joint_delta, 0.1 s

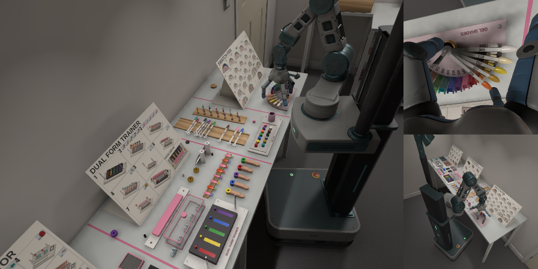R joints 118 -89 16 139 0 25 -44, 210 -275 829, 0 0 -100, 97 25 0, 132, tips 0 -76 157, 122 0 140, 0 75 157, -121 0 141. Torso joints 582. Base. Camera 405 1003 1721, 15 -72 -68, -99 -11 -10

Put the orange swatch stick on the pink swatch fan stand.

R500500500500500500500507t500495500i500500500m500505500r500500500 B500500500
